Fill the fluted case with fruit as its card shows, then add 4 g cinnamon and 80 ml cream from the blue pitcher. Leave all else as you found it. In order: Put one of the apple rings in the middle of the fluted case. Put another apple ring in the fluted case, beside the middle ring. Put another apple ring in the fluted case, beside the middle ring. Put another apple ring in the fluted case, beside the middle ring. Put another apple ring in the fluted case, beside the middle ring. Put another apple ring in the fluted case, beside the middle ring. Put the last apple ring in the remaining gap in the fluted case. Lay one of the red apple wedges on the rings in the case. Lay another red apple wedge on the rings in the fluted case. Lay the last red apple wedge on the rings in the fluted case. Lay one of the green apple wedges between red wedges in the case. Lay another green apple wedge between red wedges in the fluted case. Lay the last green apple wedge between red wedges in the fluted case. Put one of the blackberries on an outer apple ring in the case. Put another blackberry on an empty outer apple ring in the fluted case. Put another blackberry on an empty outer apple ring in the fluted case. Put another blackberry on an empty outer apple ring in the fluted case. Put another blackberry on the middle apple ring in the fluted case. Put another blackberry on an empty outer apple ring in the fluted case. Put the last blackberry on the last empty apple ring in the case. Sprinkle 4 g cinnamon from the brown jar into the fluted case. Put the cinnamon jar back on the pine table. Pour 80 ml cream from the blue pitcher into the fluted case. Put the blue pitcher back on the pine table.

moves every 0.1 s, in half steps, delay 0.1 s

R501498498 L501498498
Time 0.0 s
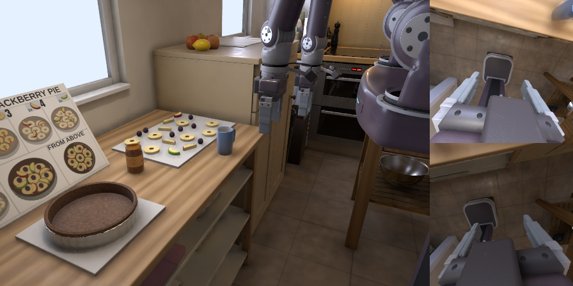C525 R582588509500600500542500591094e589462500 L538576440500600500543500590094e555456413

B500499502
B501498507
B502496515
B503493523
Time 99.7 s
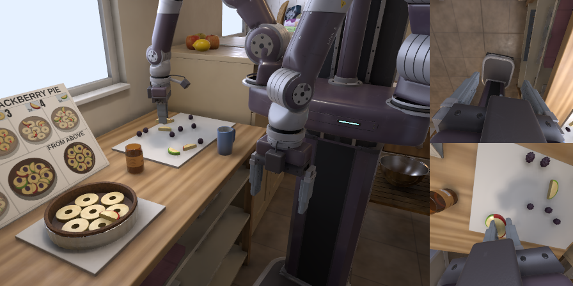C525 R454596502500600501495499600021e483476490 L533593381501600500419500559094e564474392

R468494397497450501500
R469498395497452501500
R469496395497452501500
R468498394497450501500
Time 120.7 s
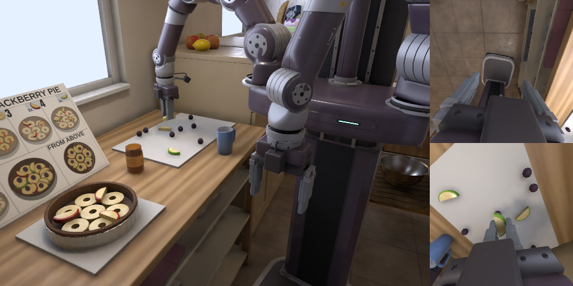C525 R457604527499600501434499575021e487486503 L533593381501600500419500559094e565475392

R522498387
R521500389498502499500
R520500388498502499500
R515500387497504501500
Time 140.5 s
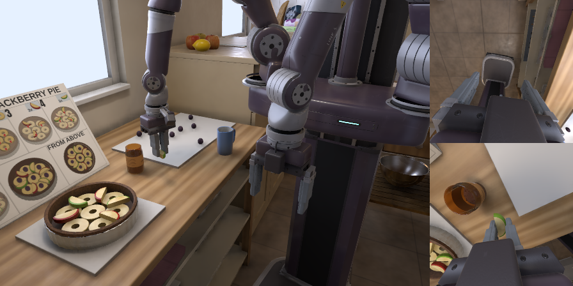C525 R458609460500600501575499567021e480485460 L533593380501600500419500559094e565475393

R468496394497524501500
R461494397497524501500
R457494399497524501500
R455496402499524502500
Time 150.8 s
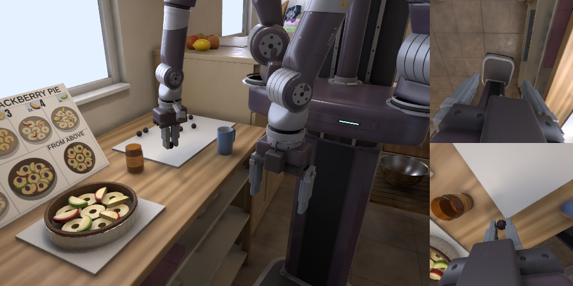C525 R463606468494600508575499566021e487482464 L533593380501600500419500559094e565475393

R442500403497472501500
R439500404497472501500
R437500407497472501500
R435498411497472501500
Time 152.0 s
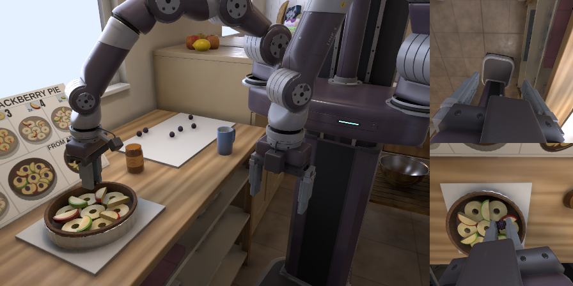C525 R420607412492600503522499597021e471502434 L533593380500600500419500559094e565475393

R457502442499472502500
R470502458499478502500
R482502473497482501500
R491500484
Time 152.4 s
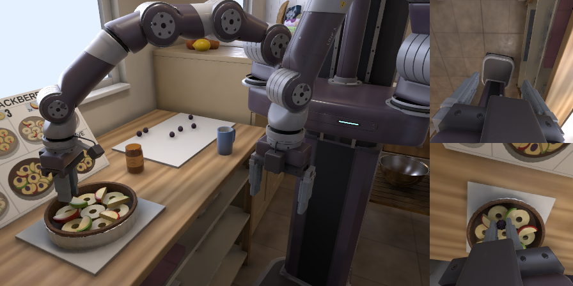C525 R413608403492600501506500600021e469512430 L533593380501600500419500559094e565475393

R497498493499496502500
R501498498
hold
hold
hold
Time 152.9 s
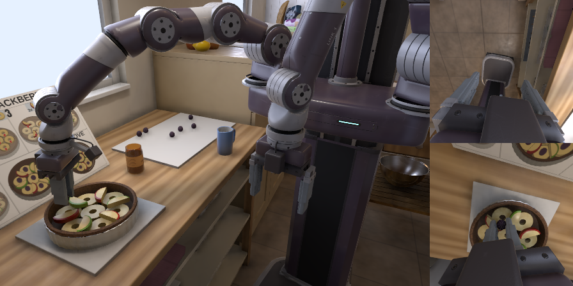C525 R412608402491600500504500600021e469513430 L533593380501600500419500559094e565475393

hold
R504496501
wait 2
R503498502
hold
R503500502
R506512502
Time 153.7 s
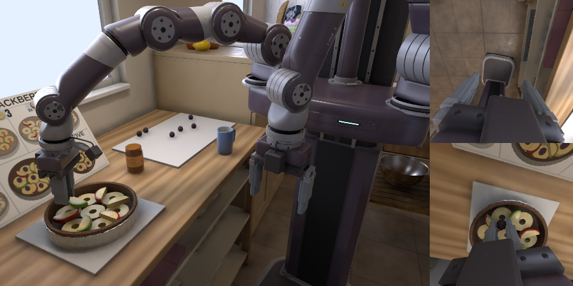C525 R412608402491600500504500600021e469512430 L533593380501600500419500559094e565475393

R508526503
R504524501
R502512501500500500514
R502502501500500500508
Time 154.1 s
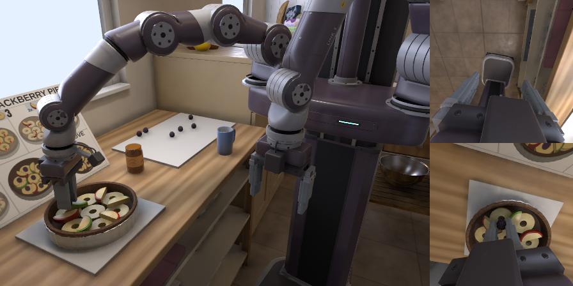C525 R413613402492600500504500600021e468516430 L533593380501600500419500559094e565475393

hold
hold
R504494501
R504478505
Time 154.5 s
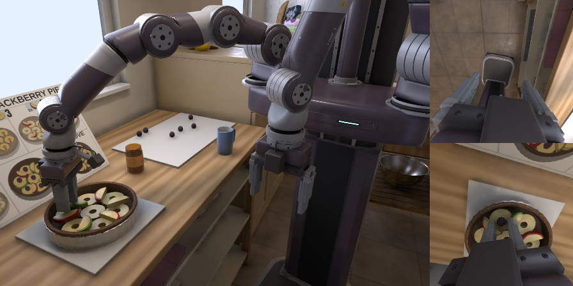C525 R413613402492600500504500600029e468516430 L533593380501600500419500559094e565475393

R504460512
R506448538500496500500
R510448567500494500500
R512460590500492500500
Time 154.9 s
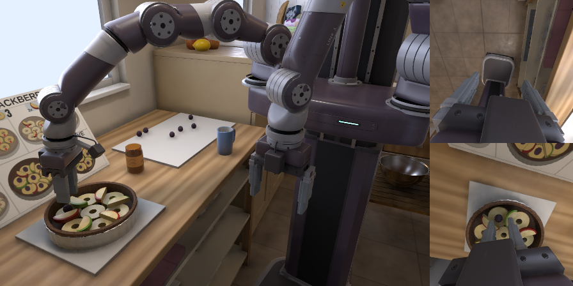C525 R413605408491600500502500600029e469504435 L533593380501600500419500559094e565475393

R513478603501490498508
R514490608501488498500
R514496608501486498500
R514498608501486498500
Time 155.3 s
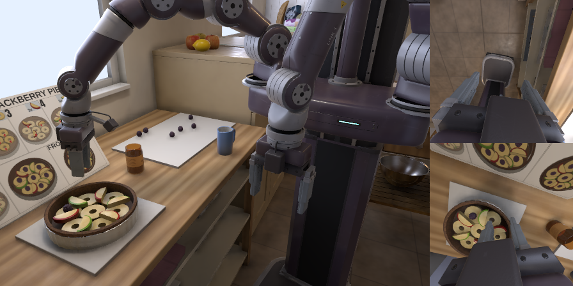C525 R415601429491600499494501600037e469495447 L533593380501600500419500559094e565475393

R513498610501488498500
R513498610503488499500
R516498609503488499500
R514498608500488500500
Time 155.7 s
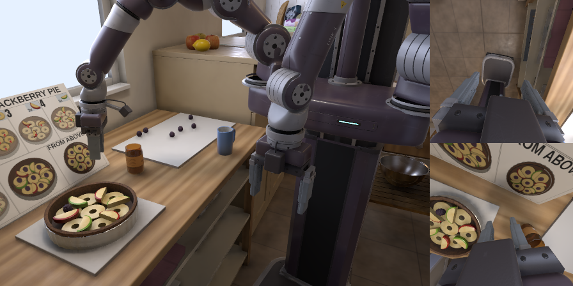C525 R418601452491600498485500599037e469491461 L533593380501600500419500559094e565475393

R515498611501488498500
R513498610503488499500
R513498610502488501500
R514498608500488500500
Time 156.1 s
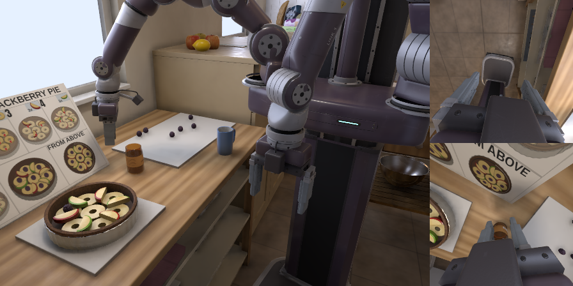C525 R420601475491600498476500597037e470490475 L533593380501600500419500559094e565475393

R516498609501488498500
R515500611503488499500
R513500610503488499500
R512506607502488501500
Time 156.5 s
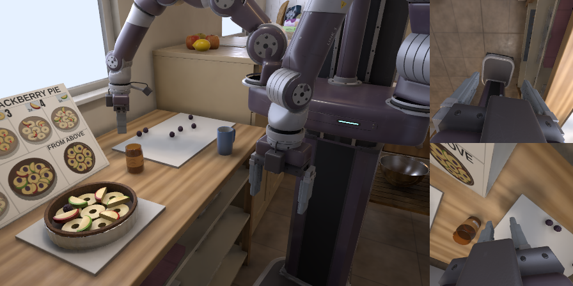C525 R423601498492600497467501594037e472491489 L533593380501600500419500559094e565475392

R514516605500490500500
R514528601501488498500
R511536594503488499500
R511540577502488501500
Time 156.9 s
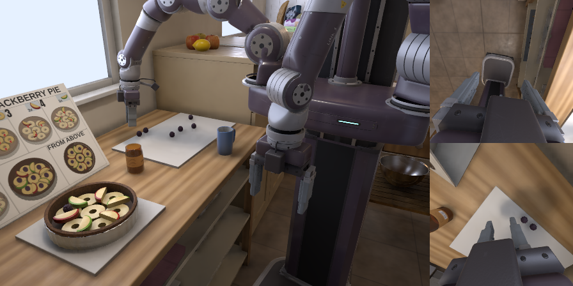C525 R425605520493600496459501591037e473500502 L533593381500600500419500559094e565475392

R509538559502488501500
R506530538502490501500
R503520524502492501500
R503510514
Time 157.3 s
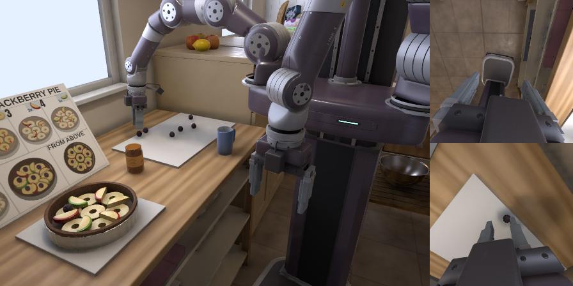C525 R426613530493600495452501588037e473507507 L533593381500600500419500559094e565475392

hold
hold
hold
hold
hold
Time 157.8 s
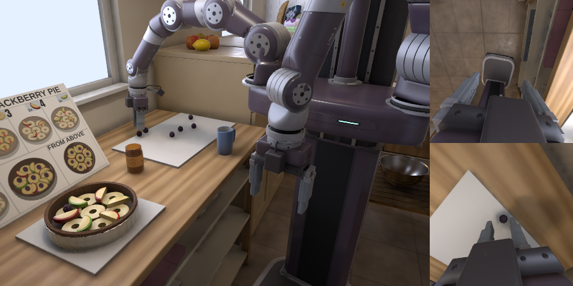C525 R426614532493600495450500587037e473509508 L533593381501600500419500559094e565475392

R501500498
hold
R501498498
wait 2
R499510504
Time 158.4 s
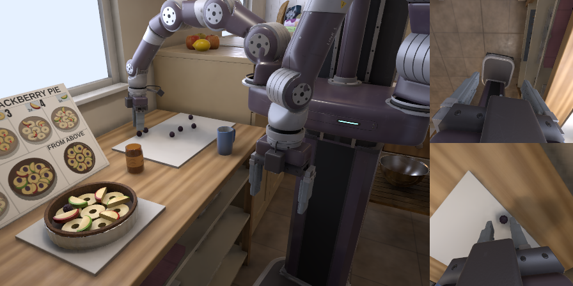C525 R426614532493600496451500587037e473509508 L533593381501600500419500559094e565475392

R499522509
R501528506
R502524501
R503516499
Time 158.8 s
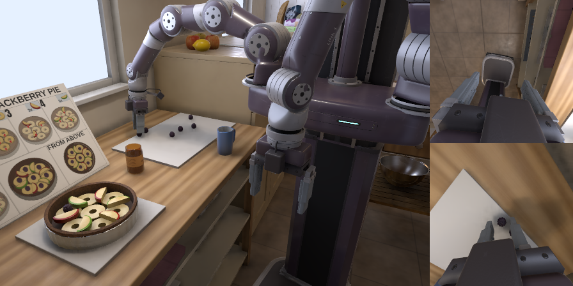C525 R426619533493600495451501587037e472514509 L533593381501600500419500559094e565475392

R500508500
hold
hold
hold
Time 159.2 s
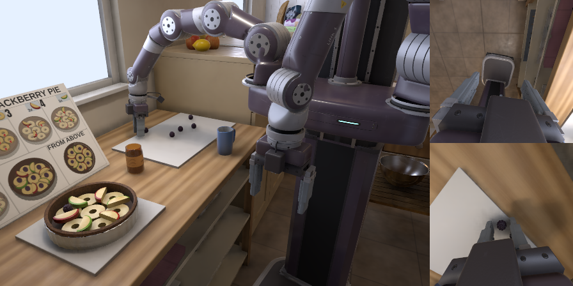C525 R425621533493600495451500587037e472516509 L533593381501600500419500559094e565475392

R503498499500500500481
hold
hold
hold
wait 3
